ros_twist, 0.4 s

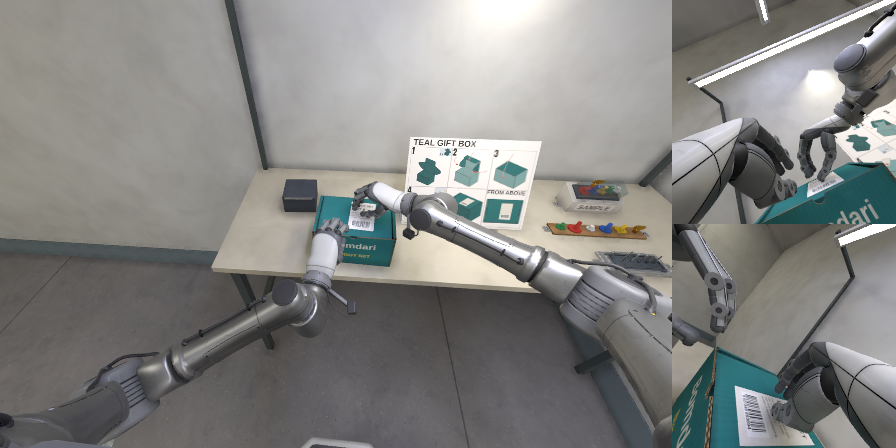R 741 -15 976, 31 49 -82, 43 70 58, 12, tips 16 37 134, 25 65 135, 7 66 135, -12 66 132. L 609 31 1003, 84 -22 -49, -51 -3 -86, 14, tips 16 -36 134, 25 -65 135, 7 -66 135, -11 -66 132. Base. Head 5 46. Camera 136 7 1538, 69 6 -72, 9 -100 0

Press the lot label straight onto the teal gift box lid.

right_twist: {linear: {x: -0.001, y: 0.001, z: 0.014}, angular: {x: 0.00, y: 0.00, z: 0.00}}
right_gripper: {position: 0.016}
right_thumb: {thumb_x: -0.002, thumb_y: -0.004, thumb_z: 0.003}
right_index: {index_x: 0.000, index_y: 0.000, index_z: 0.000}
right_middle: {middle_x: 0.000, middle_y: 0.000, middle_z: 0.000}
right_ring: {ring_x: 0.000, ring_y: 0.000, ring_z: 0.000}
left_twist: {linear: {x: 0.000, y: -0.001, z: 0.000}, angular: {x: 0.00, y: 0.00, z: 0.00}}
left_gripper: {position: 0.014}
left_thumb: {thumb_x: 0.000, thumb_y: 0.000, thumb_z: 0.000}
left_index: {index_x: 0.000, index_y: 0.000, index_z: 0.000}
left_middle: {middle_x: 0.000, middle_y: 0.000, middle_z: 0.000}
left_ring: {ring_x: 0.000, ring_y: 0.000, ring_z: 0.000}
cmd_vel: {linear: {x: 0.000, y: 0.000}, angular: {z: 0.000}}
head: {pan: 0.00, tilt: 0.00}
